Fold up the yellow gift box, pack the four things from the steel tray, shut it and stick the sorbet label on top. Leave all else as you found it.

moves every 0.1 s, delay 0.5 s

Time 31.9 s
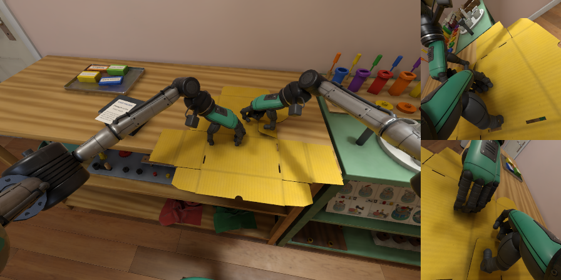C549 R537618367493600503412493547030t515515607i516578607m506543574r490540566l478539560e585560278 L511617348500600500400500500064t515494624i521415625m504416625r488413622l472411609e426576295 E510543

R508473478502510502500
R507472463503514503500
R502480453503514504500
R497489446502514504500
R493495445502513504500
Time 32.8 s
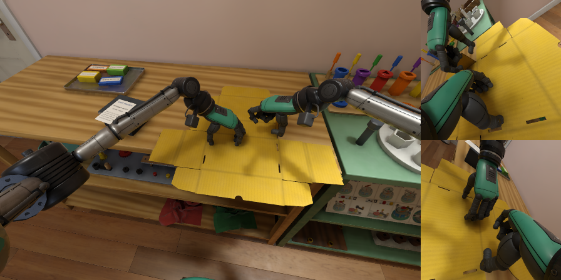C549 R538606348491599511425485564029t516516607i516578607m506543574r490540566l478539560e610555259 L511617348500600500400500500064t515495624i521415625m504416625r488413622l472411609e426576295 E510543

R486519451503514504500
R485525455503514504500
R483535465503514503500e493529483
R483540477503513503500e487533491
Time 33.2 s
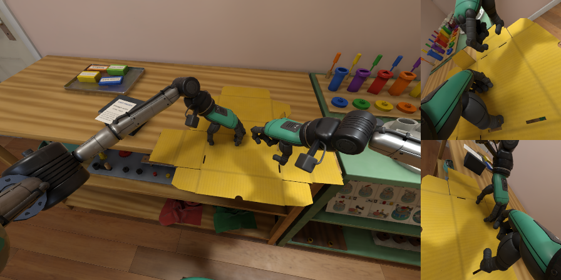C549 R534607325489598518439479576029t516516607i516578607m506543574r490540566l478539560e619555243 L511617348500600500400500500064t515495624i521415625m504416625r488413622l472411609e426576295 E510543

R488529490503508502500
R495513498
R500503502500501500500
hold
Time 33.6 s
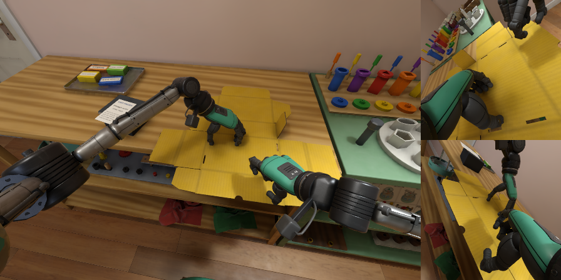C549 R528617306488596525457472586029t516516607i516578607m506543574r490540566l478539560e619564232 L511617348500600500400500500064t515494624i521415625m504416625r488413622l472411609e426576295 E510543

hold
hold
hold
R501501503
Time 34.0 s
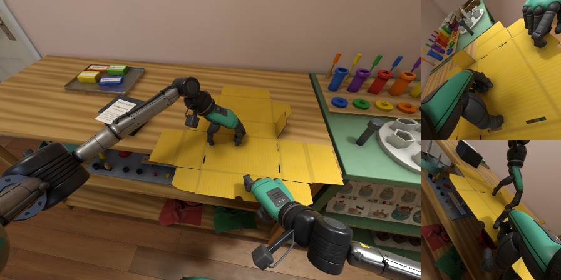C549 R525624302488595529464469588029t516516607i516578607m506543574r490540566l478539560e616571231 L511617348500600500400500500064t515495624i521415625m504416625r488413622l472411609e426576295 E510543

hold
hold
R500502503
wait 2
R500501504
R502504513i500501501
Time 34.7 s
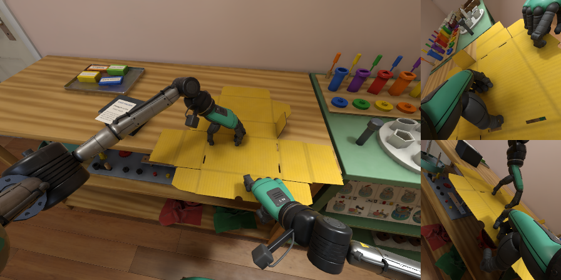C549 R525624303488595528464469588029t516516607i516578607m506543574r490540566l478539560e616571231 L511617348500600500400500500064t515494624i521415625m504416625r488413622l472411609e426576295 E510543

R504504523
R504495521500502500500i499502501
R504485514499504499500
R503480512498505499500t498501499
